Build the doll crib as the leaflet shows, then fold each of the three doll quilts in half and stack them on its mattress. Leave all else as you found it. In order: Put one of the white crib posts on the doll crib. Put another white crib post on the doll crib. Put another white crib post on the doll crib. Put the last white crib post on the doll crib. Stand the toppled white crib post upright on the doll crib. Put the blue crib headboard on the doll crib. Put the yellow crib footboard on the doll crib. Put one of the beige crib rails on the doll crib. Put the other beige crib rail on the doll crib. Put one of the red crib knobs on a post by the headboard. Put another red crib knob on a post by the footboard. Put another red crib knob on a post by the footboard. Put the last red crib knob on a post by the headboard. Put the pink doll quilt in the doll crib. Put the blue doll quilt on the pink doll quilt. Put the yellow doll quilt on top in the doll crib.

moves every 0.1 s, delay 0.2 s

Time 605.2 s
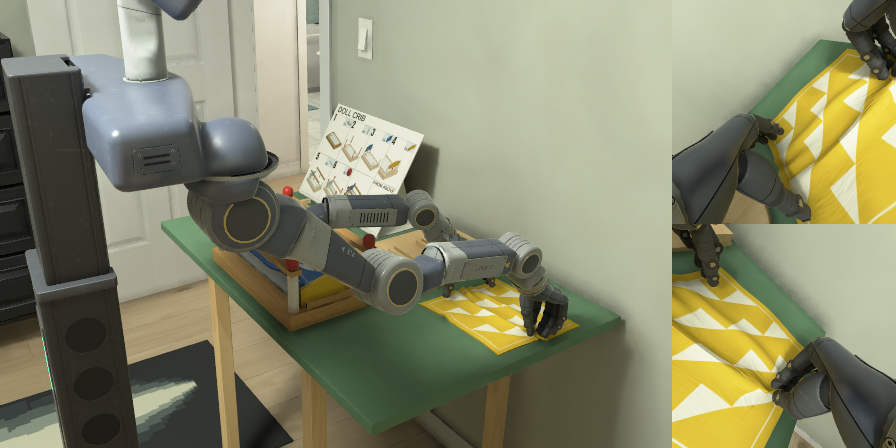C523 R601690561499600500576501565000t514536624i523549625m505550626r487547622l472549609e518630499 L574687600505600502407505465097t515509624i521396625m504395626r488395622l473400605e469637576

Lt500488501i500511501m500508500r500508500l500509504
Lt500485501i500514501m500511500r500511500l500511504
L500499500499500501500t500487500i500512500m500511500r500511500
Lt500489500i500510500m500511500r500511500l500508501
L500499500500500501500t500489500i500510500m500511500r500511500l500507501
Lt500493500i500509500m500512500r500511500l500506500
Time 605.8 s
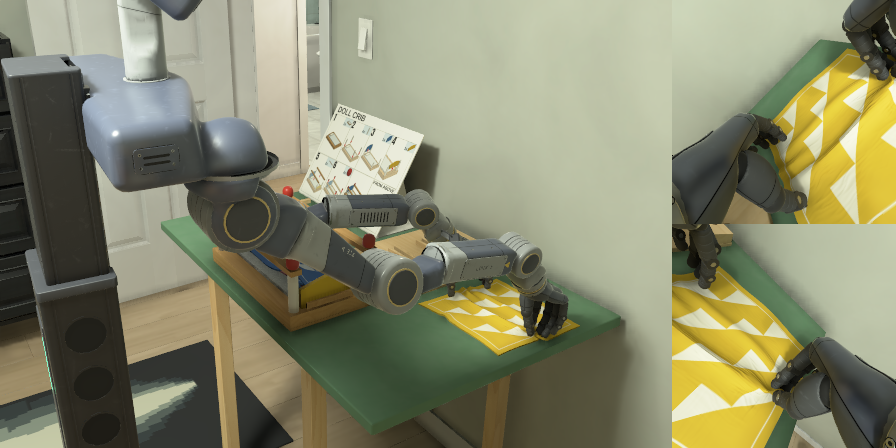C523 R601690561500600500576500565000t514536624i523549625m505550626r487547622l472549609e518630499 L574687600505600501407505465073t515496625i521410626m504406626r488406622l473411609e470637576

Lt500496500i500504500m500505500r500504500l500504500
L500499499500500501500t500498500i500502500m500505500r500505500
Lt500495499i500503499m500501499
L500498500499500501500t500499500i500501500m500502500
L499499500t500494499i500504499m500503499
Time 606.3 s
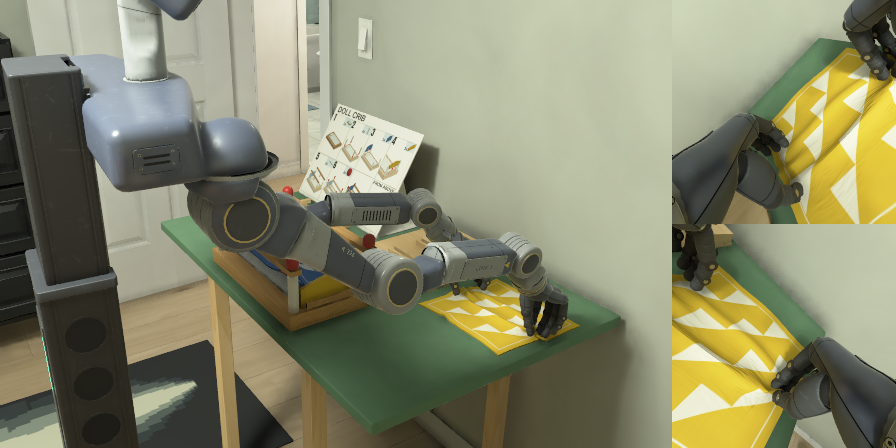C523 R601690561500600500576500565000t514536624i523549625m505550626r487547622l472549609e518630499 L574687600503600501407503465051t515486625i521421626m504419626r488419622l473419609e471635577

Lt500502500i500499500m500501500
L499500499500501501500
hold
L499500500
L499502500
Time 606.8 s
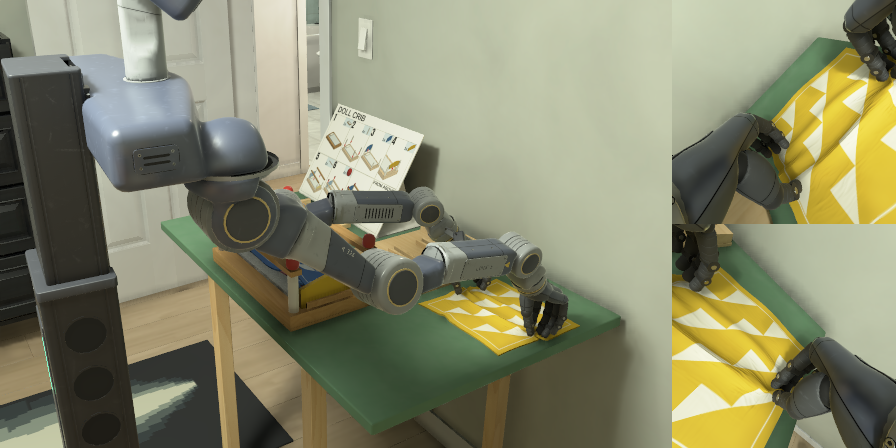C523 R601690561500600500576501565000t514536624i523549625m505550626r487547622l472549609e518630499 L575687600501600500406501465047t515483624i521422625m504422625r488421622l473419609e472634577

L499502500
L499502500
L499503500
L499503500
hold
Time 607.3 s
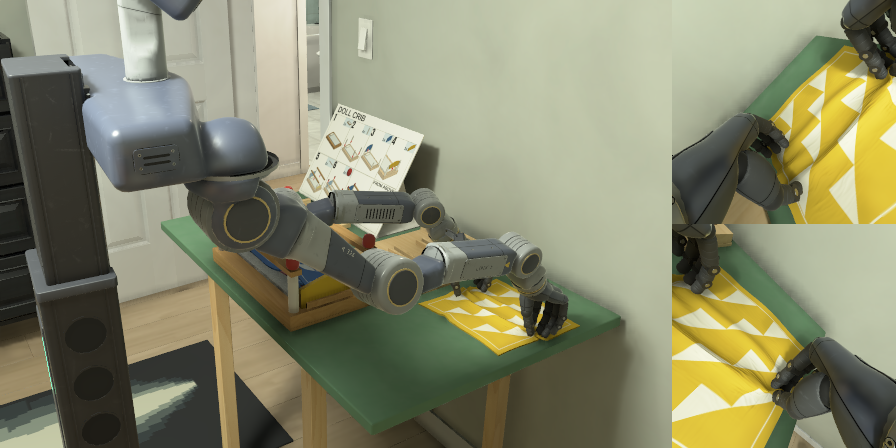C523 R601690561500600500576501565000t514536624i523549625m505550626r487547622l472549609e518630499 L575688600501600500406501465049t515485624i521422625m504422625r488421622l473419609e472634577

L498500500
hold
hold
hold
L499500499
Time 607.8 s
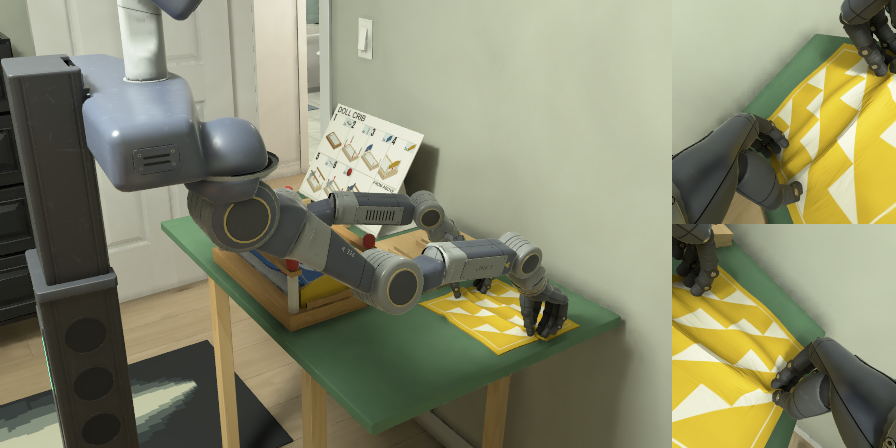C523 R601690561500600500576500565000t514536624i523549625m505550626r487547622l472549609e518630499 L575690600501600500406501465049t515485624i521422625m504422625r488421622l473419609e472634577

L499501499
L499501500
L499501500
hold
L499501500
hold
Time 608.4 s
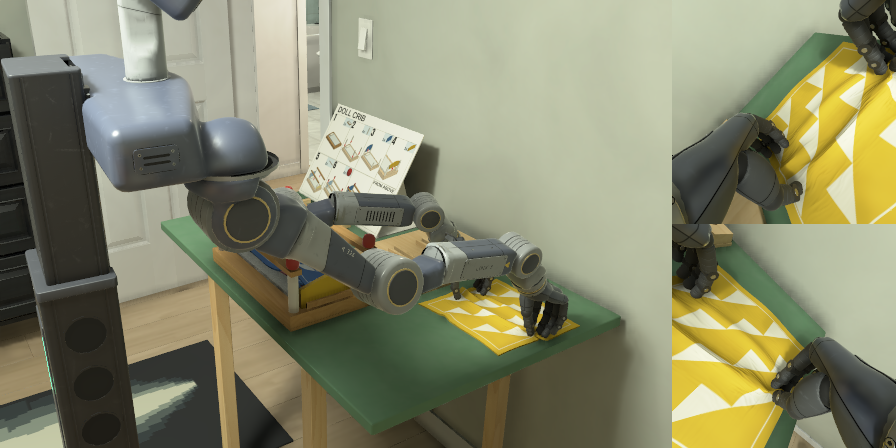C523 R601690561500600500576500565000t514536624i523549625m505550626r487547622l472549609e518630499 L575690600501600500406501465049t515485624i521422625m504422625r488421622l473419609e472634577

L498502500
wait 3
L498503500t499499501
Lm500499501
hold
Lm500499500
L497505500t500498500
hold
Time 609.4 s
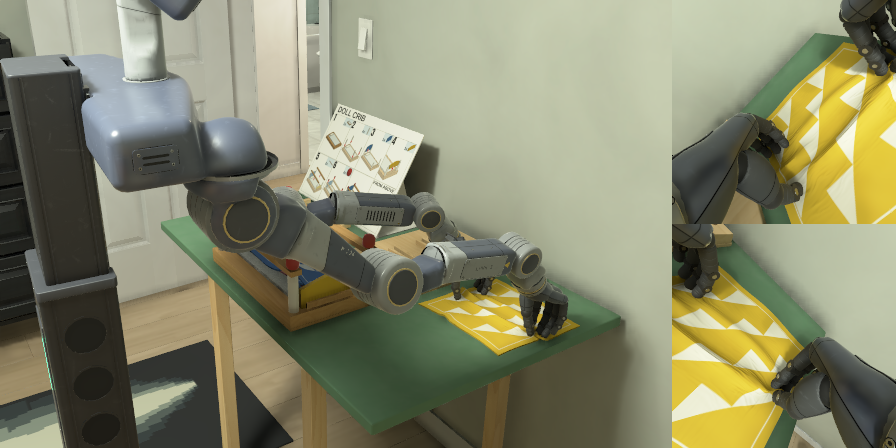C523 R600690561500600500576500565000t514536624i523549625m505550626r487547622l472549609e518630499 L575690600501600500406501465049t515485625i521422625m504421625r488421622l473419609e473633577

hold
Lt500494499i500505500m500505500r500506500l500505500
L498504500
L499504500i500505500m500505500r500506499l500505500
Lt501500500i500504500m500505500r500504499l500505500
L498504500t500501500i500504500m500505500
L498505500m500505500
L498505500t500494500m500502500r500503500l500503500
